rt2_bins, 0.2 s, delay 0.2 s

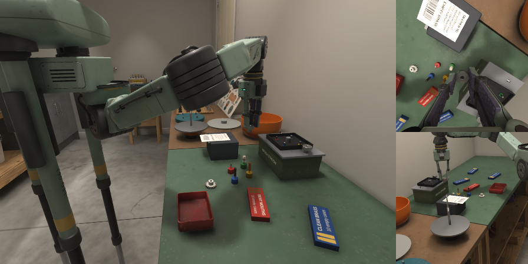R 683 53 163, 1 0 -100, 86 50 1, 25. Base. Camera 431 -610 382, 9 93 -35, 99 -10 -2

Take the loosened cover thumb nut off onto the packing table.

0 95 119 118 129 128 61 221 128 128 128
